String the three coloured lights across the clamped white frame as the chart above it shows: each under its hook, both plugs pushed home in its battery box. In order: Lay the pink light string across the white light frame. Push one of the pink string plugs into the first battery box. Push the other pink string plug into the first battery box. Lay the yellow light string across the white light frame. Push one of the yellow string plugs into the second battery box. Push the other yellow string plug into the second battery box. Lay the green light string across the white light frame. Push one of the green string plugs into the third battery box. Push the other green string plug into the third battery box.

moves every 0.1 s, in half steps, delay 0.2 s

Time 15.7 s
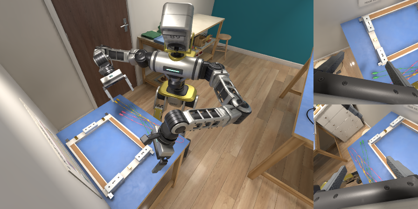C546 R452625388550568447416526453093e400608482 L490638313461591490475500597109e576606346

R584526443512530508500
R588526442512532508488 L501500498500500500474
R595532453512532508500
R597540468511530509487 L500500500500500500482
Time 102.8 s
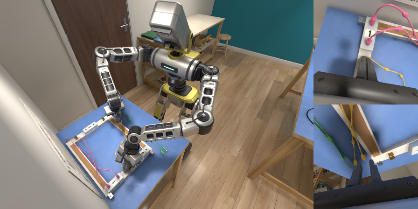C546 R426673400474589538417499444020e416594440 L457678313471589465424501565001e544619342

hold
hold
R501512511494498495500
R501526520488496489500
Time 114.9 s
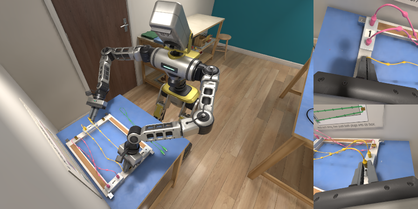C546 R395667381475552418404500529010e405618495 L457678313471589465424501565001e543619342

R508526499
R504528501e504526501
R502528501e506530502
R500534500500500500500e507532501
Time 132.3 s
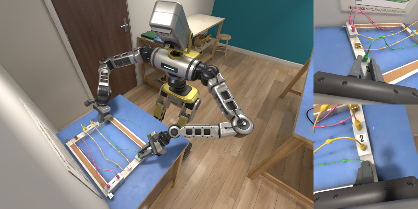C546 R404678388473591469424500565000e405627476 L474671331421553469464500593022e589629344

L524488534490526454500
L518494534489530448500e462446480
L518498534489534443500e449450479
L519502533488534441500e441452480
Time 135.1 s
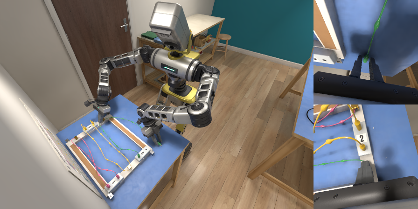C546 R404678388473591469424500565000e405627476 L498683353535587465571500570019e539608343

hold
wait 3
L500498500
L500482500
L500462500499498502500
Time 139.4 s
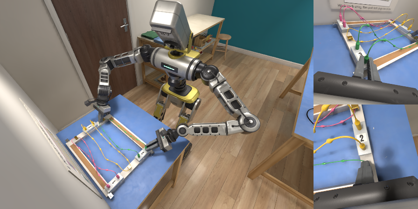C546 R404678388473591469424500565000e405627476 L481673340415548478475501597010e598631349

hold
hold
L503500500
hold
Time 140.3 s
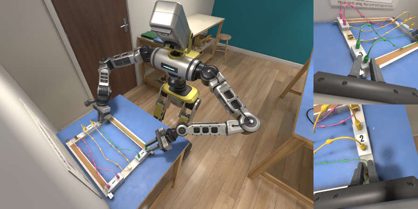C546 R404678388473591469424500565013e405627476 L481673339417552479475500597022e597630348

R503490503 L507494504
R505478507 L517484505500500500503
R508458515 L527464502502496494500
R509442524500498500518 L534446501505490488512
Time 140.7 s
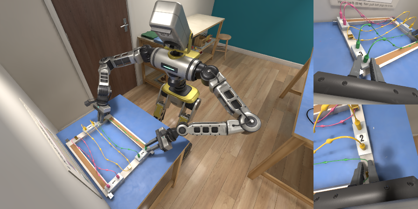C546 R404678388473591469424500565013e405626476 L482673340417552479475500597022e598629348

R505428537500494500500 L531426495510482479500
R502420547500490500532 L526416488515476471515
R495414557500486500500 L522414484519472463500
R494412561500484500509 L522418484523468459508
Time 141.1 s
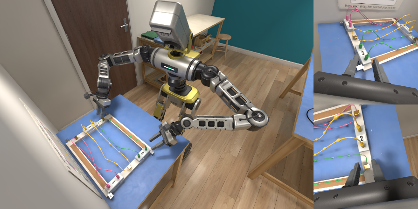C546 R406666393474591468422500563031e404622481 L488661340424559475468498595037e602622348

R493416560498486499500 L523430483524466457500
R492424554498488499500 L522444484521468460500
R496444541500490500500 L515462489515476468500
R498464527500494500500 L509476492510484479500
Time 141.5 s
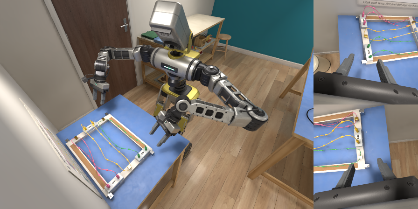C546 R405647406477591465416500555060e404614494 L493644336450582472446497584060e591612342

R498482511 L505490497
hold
L498500499498500499500
L498500499
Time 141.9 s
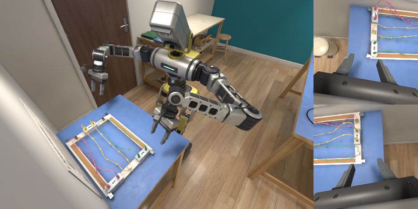C546 R404638412479591463414501551060e406611500 L496639335468591474436499577060e583608340

L500500500500500500500
L500500500
R500500500500498500500
hold
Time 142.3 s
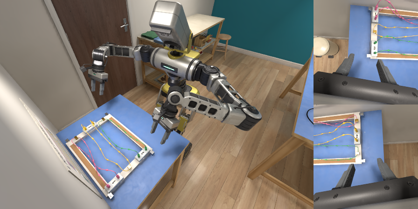C546 R404638412479591463414501551060e406611500 L496639335468591473436500577060e582608339

hold
hold
hold
hold
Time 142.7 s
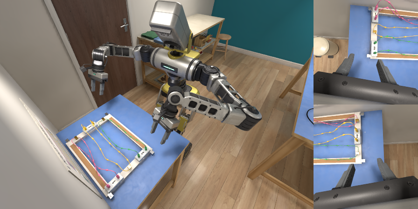C546 R404638412479591463413501550060e406611500 L496639335468591473436500577060e582608339

hold
hold
hold
hold
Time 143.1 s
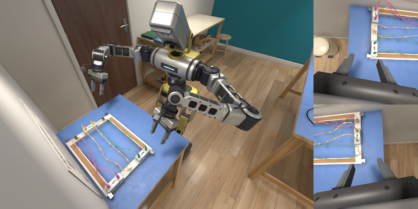C546 R404638412479591463413501550060e406611500 L496639335468591473436500577060e582608339

hold
hold
hold
hold
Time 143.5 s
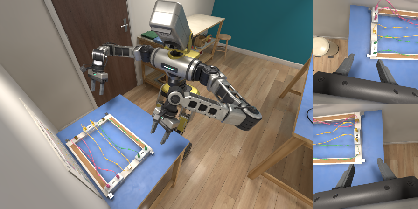C546 R404638412479591463413501550060e406611500 L496639335468591473436500577060e582608339

done
